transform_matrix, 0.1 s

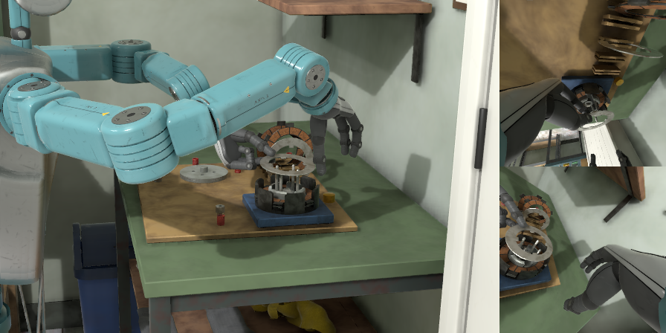R 585 -437 157, 15 7 -99, 88 44 17, 70, tips 15 4 124, 21 89 125, 4 89 125. L 552 -250 114, 52 -85 -4, 15 5 99, 0, tips 15 -40 124, 17 -52 126, 7 -45 63. Base. Camera -154 -1614 561, 42 86 -29, 90 -44 1
right matrix: -0.444 0.883 0.153 0.585 0.896 0.438 0.072 -0.437 -0.003 0.169 -0.986 0.157; gripper: 0.070; thumb: 0.015 0.004 0.124; index: 0.021 0.089 0.125; middle: 0.004 0.089 0.125
left matrix: 0.840 0.148 0.521 0.552 0.521 0.046 -0.852 -0.250 -0.150 0.988 -0.038 0.114; gripper: 0.000; thumb: 0.015 -0.040 0.124; index: 0.017 -0.052 0.126; middle: 0.007 -0.045 0.063
base: 0.000 0.000 0.000

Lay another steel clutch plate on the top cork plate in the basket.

right gripper: 0.071
left matrix: 0.836 0.162 0.524 0.552 0.524 0.045 -0.850 -0.250 -0.162 0.986 -0.047 0.096; thumb: 0.017 -0.051 0.120; index: 0.019 -0.041 0.122
